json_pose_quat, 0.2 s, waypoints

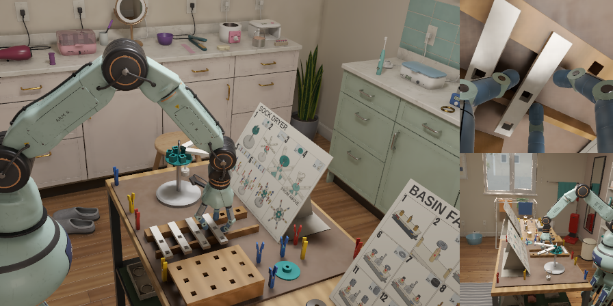R 512 -105 49, 0 10 -99, 100 0 0, 42, tips 0 -29 147, 25 15 147, -25 14 147. Base. Camera 5 -1126 910, 41 78 -48, 90 -44 6
{"arm": {"position": [0.512, -0.105, 0.049], "rotation": [0.035, -0.704, -0.708, -0.037], "gripper": 0.042, "thumb": [0.000, -0.029, 0.147], "index": [0.025, 0.015, 0.147], "middle": [-0.025, 0.014, 0.147]}, "base": [0.000, 0.000, 0.000]}

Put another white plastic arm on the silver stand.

{"arm": {"position": [0.512, -0.104, 0.045], "rotation": [0.034, -0.704, -0.708, -0.042], "thumb": [0.000, -0.030, 0.147]}}
